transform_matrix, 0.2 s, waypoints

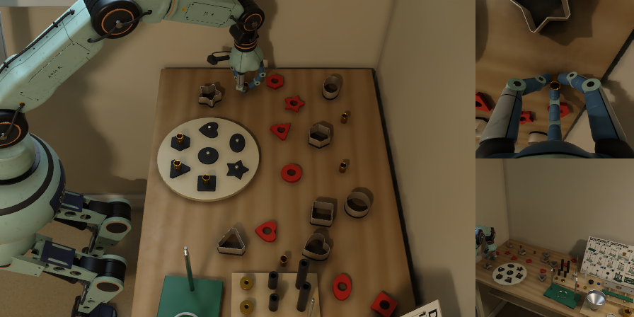R 543 243 820, 1 0 -100, 33 94 0, 13, tips 0 -14 146, 12 7 146, -13 7 146. Base. Camera 503 -876 1987, 1 60 -80, 100 -2 0
matrix: -0.942 0.334 0.008 0.543 0.334 0.942 -0.001 0.243 -0.008 0.002 -1.000 0.820; gripper: 0.013; thumb: 0.000 -0.014 0.146; index: 0.012 0.007 0.146; middle: -0.013 0.007 0.146
base: 0.000 0.000 0.000

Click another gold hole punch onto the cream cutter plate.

matrix: -0.942 0.335 0.008 0.538 0.335 0.942 -0.001 0.236 -0.008 0.002 -1.000 0.834; gripper: 0.000; thumb: 0.000 -0.007 0.143; index: 0.004 0.002 0.141; middle: -0.004 0.002 0.141
